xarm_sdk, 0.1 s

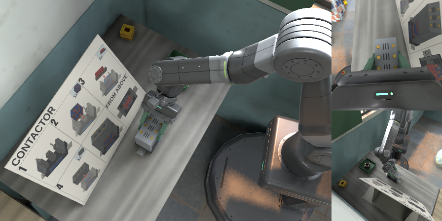R 571 85 69, 17 63 -76, 97 -26 0, 55. Camera 480 356 982, 7 -36 -93, -96 -27 4
arm.set_servo_cartesian([571.4, 85.0, 68.7, 179.9, -40.9, 75.1])
arm.set_gripper_position(428)

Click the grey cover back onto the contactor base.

arm.set_servo_cartesian([571.3, 84.8, 69.1, 179.7, -40.5, 75.1])
arm.set_gripper_position(575)
